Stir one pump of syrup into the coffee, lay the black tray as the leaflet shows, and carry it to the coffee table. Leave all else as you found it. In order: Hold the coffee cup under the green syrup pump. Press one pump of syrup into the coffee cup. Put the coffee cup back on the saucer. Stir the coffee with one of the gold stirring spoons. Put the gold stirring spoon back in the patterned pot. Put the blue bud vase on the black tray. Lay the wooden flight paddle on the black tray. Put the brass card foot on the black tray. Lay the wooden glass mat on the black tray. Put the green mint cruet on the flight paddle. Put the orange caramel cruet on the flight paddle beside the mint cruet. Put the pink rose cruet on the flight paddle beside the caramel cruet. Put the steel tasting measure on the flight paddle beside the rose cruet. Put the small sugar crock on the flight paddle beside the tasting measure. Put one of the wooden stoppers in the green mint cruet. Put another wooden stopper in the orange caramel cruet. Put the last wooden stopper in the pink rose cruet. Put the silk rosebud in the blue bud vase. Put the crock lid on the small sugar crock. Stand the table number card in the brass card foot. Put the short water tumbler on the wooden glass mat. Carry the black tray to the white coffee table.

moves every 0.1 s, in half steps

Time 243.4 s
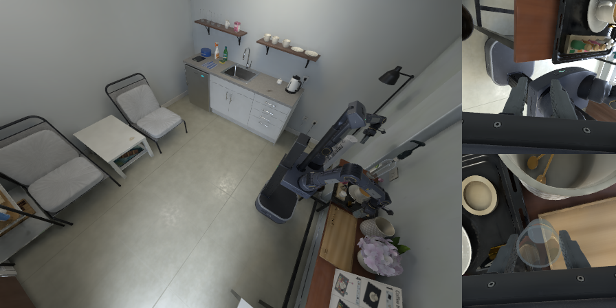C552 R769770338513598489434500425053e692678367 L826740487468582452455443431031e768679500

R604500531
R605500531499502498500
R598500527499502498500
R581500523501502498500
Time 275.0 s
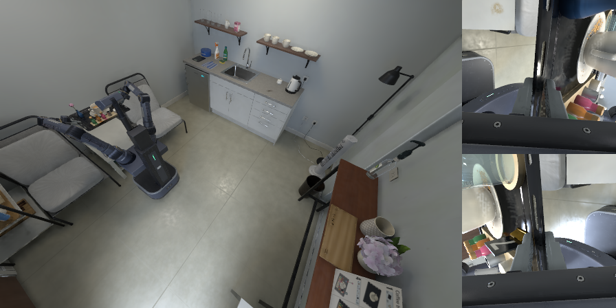C552 R220779615457562435535578551016e303742599 L166778533543562566533422553016e216742469

hold
hold
hold
hold
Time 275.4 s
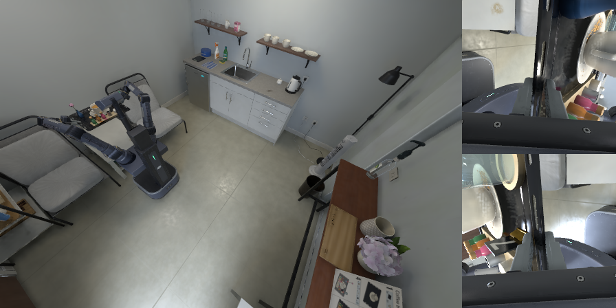C552 R220779615457562435535578551016e303742599 L166778533543562566533422553016e216742469

hold
hold
hold
hold
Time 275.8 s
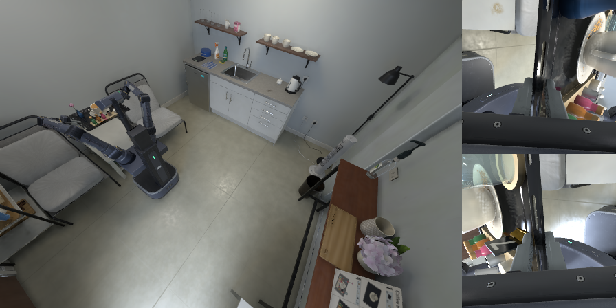C552 R220779615457562435535578551016e303742599 L166778533543562566533422553016e216742469

hold
hold
hold
hold
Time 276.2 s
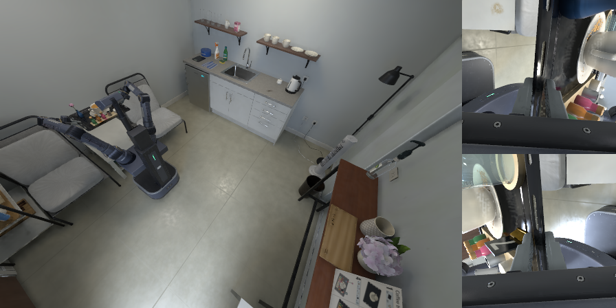C552 R220779615457562435535578551016e303742599 L166778533543562566533422553016e216742469

hold
hold
hold
hold
